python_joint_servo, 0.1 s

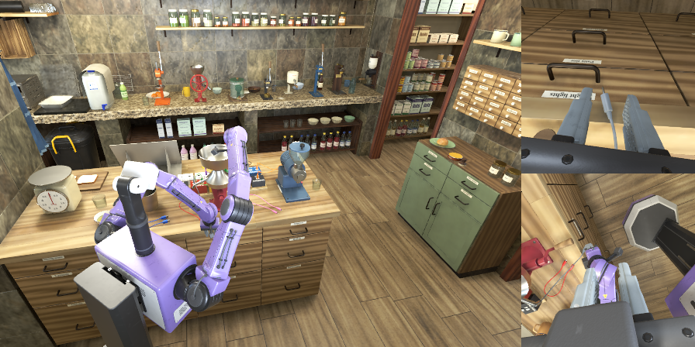R joints 146 7 56 54 100 135 -134, 495 -61 418, -2 5 -100, -84 -55 0, 26. L joints 128 10 37 106 -60 -58 128, 501 111 12, 24 18 -96, -59 81 0, 38. Torso joints 760. Base. Camera -362 -720 1128, 72 44 -53, 53 -85 1
right.servo_j([2.542, 0.116, 0.984, 0.947, 1.738, 2.355, -2.334])
right.gripper.move(0.026)
left.servo_j([2.240, 0.182, 0.644, 1.855, -1.044, -1.010, 2.238])
left.gripper.move(0.038)
torso.move(0.760)
base.move(0.000, 0.000, 0.000)

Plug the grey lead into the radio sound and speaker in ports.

right.servo_j([2.540, 0.113, 0.982, 0.943, 1.737, 2.358, -2.337])
left.servo_j([2.196, 0.202, 0.646, 1.773, -0.925, -1.044, 2.226])
left.gripper.move(0.026)
